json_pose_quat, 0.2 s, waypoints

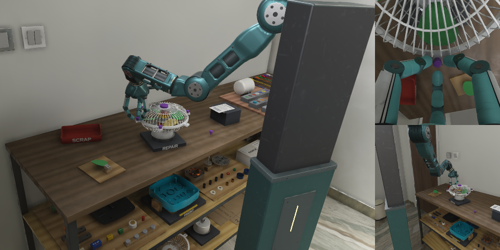R 478 308 966, 0 0 -100, -88 47 0, 22, tips 0 -19 152, 17 10 152, -17 10 153. Base. Camera -706 627 1530, 81 -38 -44, -39 -92 7
{"arm": {"position": [0.478, 0.308, 0.966], "rotation": [0.001, -0.513, 0.859, -0.001], "gripper": 0.022, "thumb": [0.000, -0.019, 0.152], "index": [0.017, 0.010, 0.152], "middle": [-0.017, 0.010, 0.153]}, "base": [0.000, 0.000, 0.000]}

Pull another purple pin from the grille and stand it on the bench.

{"arm": {"position": [0.478, 0.308, 0.962], "rotation": [0.006, -0.511, 0.859, 0.001], "gripper": 0.021}}
